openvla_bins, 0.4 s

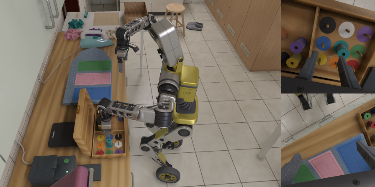R -104 -176 1411, -3 71 70, -18 69 -70, 110. L -178 207 1271, -2 71 70, 8 70 -71, 40. Base. Camera 1128, 3 -71 -70

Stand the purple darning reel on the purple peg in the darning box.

128 128 128 128 128 128 255 120 99 161 128 128 128 93 128 128 128
